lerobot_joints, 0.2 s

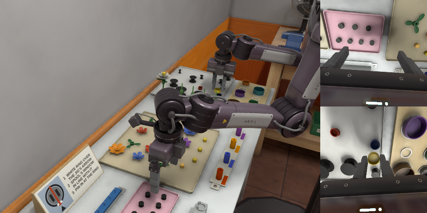R joints -2 7 -23 107 26 -103 83, 413 -142 61, 1 0 -100, -100 -9 -1, 27. L joints 7 1 45 101 -14 -107 -31, 380 482 91, 0 0 -100, 0 -100 0, 110. Torso joints 794. Base. Camera 149 1059 662, 35 -79 -51, -90 -43 5
{"right_j1.pos": -2.3, "right_j2.pos": 7.0, "right_j3.pos": -22.5, "right_j4.pos": 106.7, "right_j5.pos": 25.7, "right_j6.pos": -102.6, "right_j7.pos": 82.6, "right_grip.pos": 25, "left_j1.pos": 7.0, "left_j2.pos": 1.0, "left_j3.pos": 44.8, "left_j4.pos": 100.7, "left_j5.pos": -14.2, "left_j6.pos": -106.9, "left_j7.pos": -31.1, "left_grip.pos": 100, "t1.pos": 793.7, "forward.pos": 0.0, "left.pos": 0.0, "turn_left.pos": 0.0}

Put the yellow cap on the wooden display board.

{"right_j1.pos": -8.5, "right_j2.pos": 8.5, "right_j3.pos": -16.4, "right_j4.pos": 113.9, "right_j5.pos": 23.5, "right_j6.pos": -104.6, "right_j7.pos": 76.2, "right_grip.pos": 21, "left_j1.pos": 7.0, "left_j2.pos": 1.0, "left_j3.pos": 44.9, "left_j4.pos": 100.8, "left_j5.pos": -14.2, "left_j6.pos": -107.0, "left_j7.pos": -31.1, "left_grip.pos": 100, "t1.pos": 793.5, "forward.pos": 0.0, "left.pos": 0.0, "turn_left.pos": 0.0}
